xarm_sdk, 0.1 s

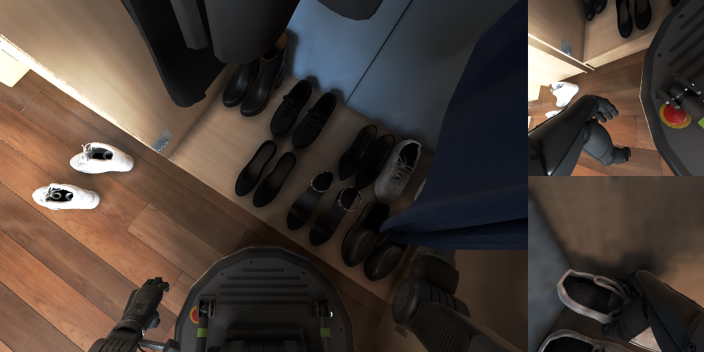R 468 -584 159, 49 -17 -86, -53 -83 -14, 68, tips 15 8 124, 21 91 126, 4 92 125, -12 93 122, -28 98 105. L 112 287 170, -33 12 -94, -94 1 33, 63, tips 15 -8 124, 21 -86 125, 4 -86 125, -13 -86 122, -27 -88 110. Base. Head 0 46. Camera 312 -1 870, 23 0 -97, 0 -100 0
right.set_servo_cartesian([468.5, -583.7, 158.8, -170.8, -29.6, -37.2])
right.set_gripper_position(603)
right.move_thumb(15.3, 8.3, 124.4)
right.move_index(21.3, 90.6, 125.6)
right.move_middle(4.3, 92.3, 125.5)
right.move_ring(-12.3, 93.2, 122.0)
right.move_little(-28.1, 98.4, 105.5)
left.set_servo_cartesian([112.3, 287.2, 169.5, 160.4, 6.2, -92.8])
left.set_gripper_position(558)
left.move_thumb(15.1, -8.0, 124.3)
left.move_index(21.0, -86.0, 125.2)
left.move_middle(3.8, -86.1, 125.1)
left.move_ring(-12.6, -86.5, 121.8)
left.move_little(-27.2, -88.1, 109.5)
base.move(0.0, 0.0, 0.0)
head.move(-0.1, 46.1)

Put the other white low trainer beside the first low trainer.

right.set_servo_cartesian([473.8, -587.9, 125.7, -170.8, -29.6, -36.6])
right.set_gripper_position(469)
right.move_thumb(16.3, 48.6, 114.6)
right.move_index(20.8, 65.3, 123.8)
right.move_middle(4.7, 80.9, 124.3)
right.move_ring(-11.8, 86.9, 122.1)
right.move_little(-28.8, 99.5, 104.9)
left.set_servo_cartesian([112.3, 287.4, 169.4, 160.4, 6.2, -92.8])
left.set_gripper_position(561)
left.move_thumb(15.3, -7.8, 124.3)
left.move_index(20.9, -86.0, 125.1)
left.move_middle(3.8, -85.5, 125.1)
left.move_little(-27.8, -90.5, 108.7)
base.move(0.1, 0.2, 0.0)
